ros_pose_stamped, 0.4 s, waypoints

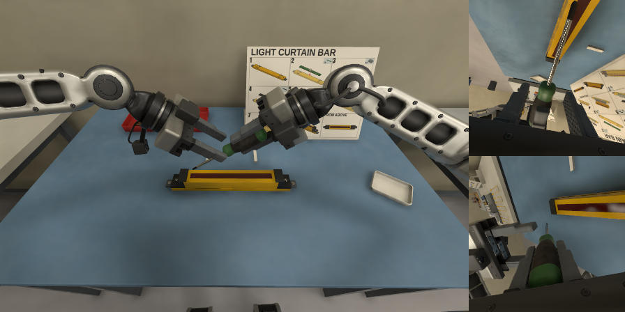R 390 -29 196, 0 80 -59, 0 -59 -80, 29. L 390 16 191, 0 -77 -64, 100 0 0, 51. Base. Head -2 49. Camera 118 -3 465, 66 -3 -75, -4 -100 0
right_pose: {position: {x: 0.3904, y: -0.0293, z: 0.1957}, orientation: {x: -0.893, y: 0.001, z: 0.001, w: 0.450}}
right_gripper: {position: 0.0288}
left_pose: {position: {x: 0.3900, y: 0.0165, z: 0.1905}, orientation: {x: 0.641, y: 0.639, z: -0.300, w: 0.301}}
left_gripper: {position: 0.0506}
base: {forward: 0.0000, left: 0.0000, turn_left: 0.000}
head: {pan: -0.042, tilt: 0.850}

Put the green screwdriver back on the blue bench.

right_pose: {position: {x: 0.3903, y: -0.0288, z: 0.1961}, orientation: {x: -0.893, y: 0.004, z: 0.002, w: 0.449}}
right_gripper: {position: 0.0192}
left_pose: {position: {x: 0.3902, y: 0.0033, z: 0.1789}, orientation: {x: 0.640, y: 0.639, z: -0.300, w: 0.302}}
left_gripper: {position: 0.0106}
base: {forward: 0.0003, left: -0.0001, turn_left: 0.000}
